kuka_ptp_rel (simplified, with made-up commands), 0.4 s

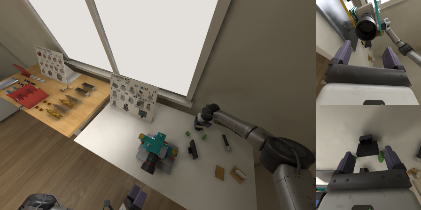R joints 74 29 -103 61 -92 65 37, 627 -246 84, -1 0 -100, -4 -100 0, 78. L joints 7 44 -100 129 -89 -77 -25, 191 94 139, 94 -34 -4, -14 -48 87, 82. Torso joints 458. Base. Camera 233 11 779, 59 9 -80, 16 -99 0

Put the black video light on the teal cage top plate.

R: PTP_REL {A1 -2.24, A2 -1.41, A3 -0.02, A4 -3.11, A5 -0.53, A6 -2.24, A7 -1.25}
L: PTP_REL {A1 0.04, A2 -0.07, A3 0.04, A4 -0.04, A5 0.05, A6 0.02, A7 -0.01}
